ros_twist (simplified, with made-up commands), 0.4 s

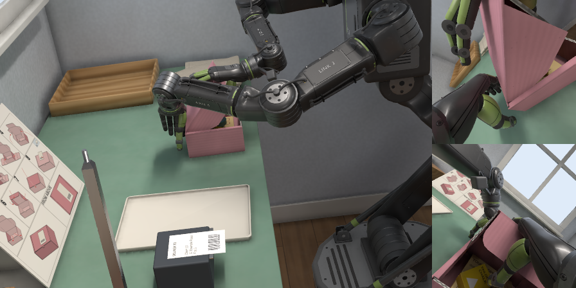R 516 30 907, 62 9 -78, 77 13 63, 96, tips 15 -20 118, 21 114 119, 4 115 121, -13 116 117, -28 112 97. L 600 73 829, 11 1 -99, 0 100 1, 68, tips 15 -6 124, 22 -88 126, 4 -89 125, -12 -89 121, -27 -91 109. Base. Camera 416 1632 1598, 5 -89 -46, -99 1 -14

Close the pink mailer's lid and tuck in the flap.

right_twist: {linear: {x: -0.101, y: 0.003, z: 0.040}, angular: {x: -0.01, y: 0.09, z: -0.02}}
right_gripper: {position: 0.096}
right_thumb: {thumb_x: 0.001, thumb_y: -0.003, thumb_z: 0.000}
right_index: {index_x: 0.000, index_y: 0.000, index_z: 0.000}
right_middle: {middle_x: 0.000, middle_y: 0.000, middle_z: 0.000}
right_ring: {ring_x: 0.000, ring_y: 0.000, ring_z: 0.000}
right_little: {little_x: 0.000, little_y: 0.000, little_z: 0.000}
left_twist: {linear: {x: 0.000, y: -0.001, z: 0.000}, angular: {x: 0.00, y: 0.00, z: 0.00}}
left_gripper: {position: 0.068}
left_thumb: {thumb_x: 0.000, thumb_y: 0.000, thumb_z: 0.000}
left_index: {index_x: -0.002, index_y: -0.003, index_z: 0.000}
left_middle: {middle_x: 0.000, middle_y: 0.000, middle_z: 0.000}
left_ring: {ring_x: 0.000, ring_y: 0.000, ring_z: 0.000}
left_little: {little_x: 0.000, little_y: 0.000, little_z: 0.000}
cmd_vel: {linear: {x: 0.000, y: 0.000}, angular: {z: 0.000}}
